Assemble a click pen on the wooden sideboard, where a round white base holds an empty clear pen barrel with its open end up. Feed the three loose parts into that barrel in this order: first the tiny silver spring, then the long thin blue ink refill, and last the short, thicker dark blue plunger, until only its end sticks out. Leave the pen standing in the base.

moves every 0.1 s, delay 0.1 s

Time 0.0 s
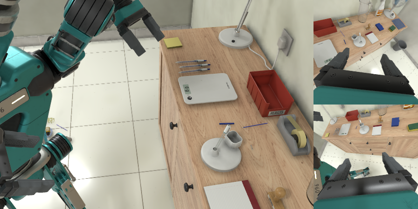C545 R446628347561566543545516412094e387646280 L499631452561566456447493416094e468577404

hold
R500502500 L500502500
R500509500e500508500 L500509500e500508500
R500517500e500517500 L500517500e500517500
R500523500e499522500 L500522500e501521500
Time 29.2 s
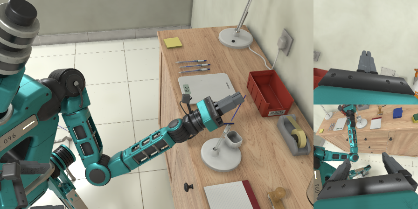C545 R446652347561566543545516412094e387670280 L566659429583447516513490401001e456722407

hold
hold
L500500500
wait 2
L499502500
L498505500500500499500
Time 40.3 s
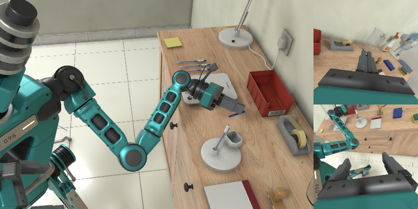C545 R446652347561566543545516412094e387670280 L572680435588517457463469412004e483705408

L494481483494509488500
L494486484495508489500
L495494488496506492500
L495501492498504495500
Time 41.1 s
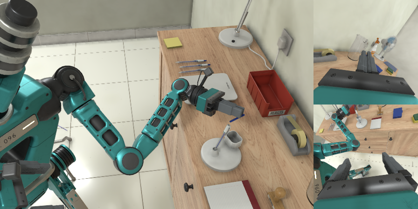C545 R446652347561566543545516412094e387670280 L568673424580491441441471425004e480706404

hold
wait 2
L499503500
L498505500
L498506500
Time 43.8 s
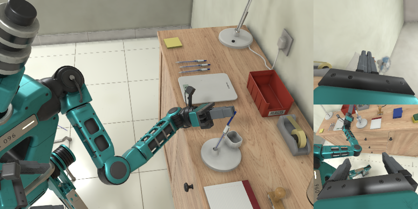C545 R446652347561566543545516412094e387670280 L562674428575446462442471424004e470707396

L503498499503502504500
L504496498505503506500
L506497496508504509500
L508499495510505512500
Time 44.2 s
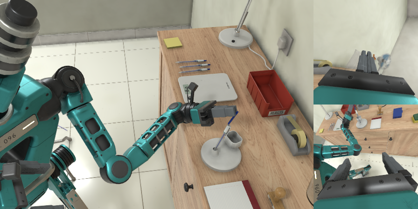C545 R446652347561566543545516412094e387670280 L564673427578454457441471425004e471708397

L508500494511505514500
L506501495510505514500
L505502496509504512500
L504503496508504510500
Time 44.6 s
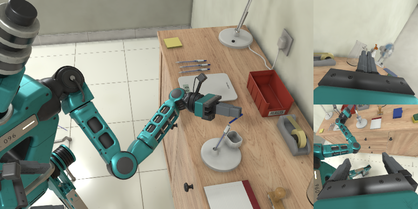C545 R446652347561566543545516412094e387669280 L567673425581478446441471425004e475708402

L503502496506503508500
L502501498504502505500
hold
hold
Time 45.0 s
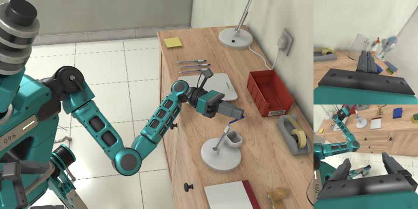C545 R446652347561566543545516412094e387670280 L568674424580491441442471424004e479708405

hold
L499502499
L499505498
L499505499
L500504499
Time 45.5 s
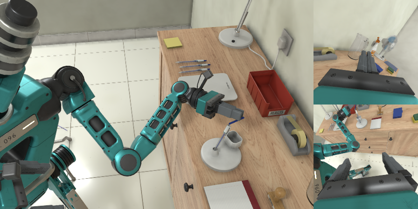C545 R446652347561566543545516412094e387670280 L568675424580491441441471424004e478708405

L499503500
L499502500
L499501500499499499500
L499500501498499498500
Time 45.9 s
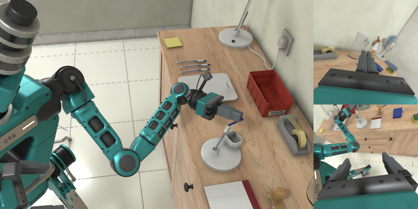C545 R446652347561566543545516412094e387670280 L568676423580491441441471424004e478709405

hold
L500500500500500499500
hold
hold
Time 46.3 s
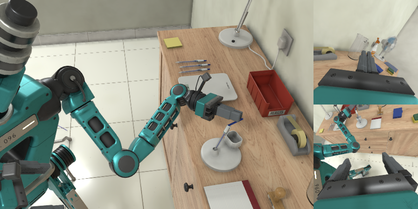C545 R446652347561566543545516412094e387670280 L567676424581488442441471424004e477709404

L499500502496498496500
L497499504493496491500
L496498504492496489500
L495498504491496488500e491498489
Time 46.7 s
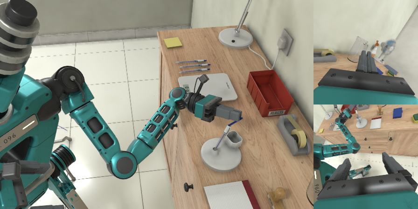C545 R446652347561566543545516412094e387670280 L567676424581479445442471424004e475709402

L494499504491496488500e492497488
L494500504491495488500
L495501505491495489500
L495501505492496490500
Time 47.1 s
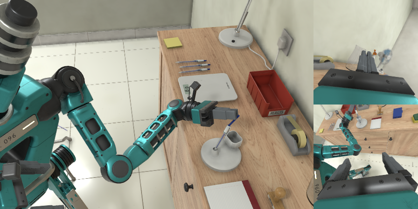C545 R446652347561566543545516412094e387670280 L564676426579458455441472424004e471709398

L496501503493497492500
L497501502495498494500
hold
L499500500
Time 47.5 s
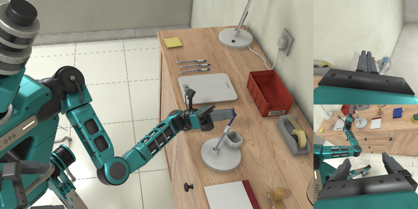C545 R446652347561566543545516412094e387670280 L563676428575445463442471424004e469708396

L499500500500500500500
L500500500
hold
L500501499
